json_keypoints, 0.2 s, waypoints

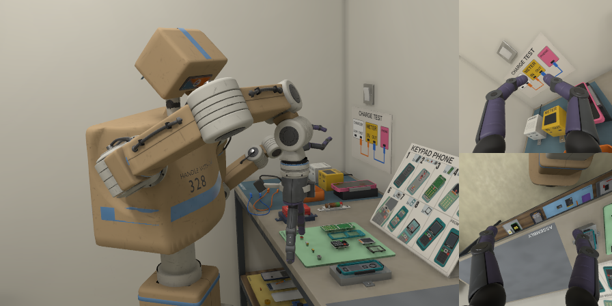R 369 -178 187, 0 0 -100, 0 100 0, 126, tips 0 -74 146, 0 74 147. L 345 688 265, 76 64 8, 50 -50 -71, 26, tips 0 22 146, 0 -21 147. Base. Camera 525 -1085 581, -30 93 -21, 95 30 -5
{"right": {"points": [368.9, -177.6, 307.0, 368.7, -250.8, 187.1, 368.7, -104.7, 186.9], "thumb": [0.0, -74.4, 146.1], "index": [0.0, 73.7, 146.7]}, "left": {"points": [253.5, 610.9, 256.0, 356.3, 676.6, 248.9, 333.4, 699.8, 281.5], "thumb": [0.0, 21.6, 146.1], "index": [0.0, -21.1, 146.5]}, "base": [0.0, 0.0, 0.000]}

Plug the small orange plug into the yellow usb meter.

{"right": {"points": [369.0, -177.4, 307.1, 368.9, -250.4, 187.1, 368.9, -104.3, 187.1], "index": [0.0, 73.6, 146.8]}, "left": {"points": [252.9, 594.2, 231.7, 345.6, 673.7, 227.2, 315.8, 696.7, 253.5]}, "base": [0.4, -0.5, -0.001]}
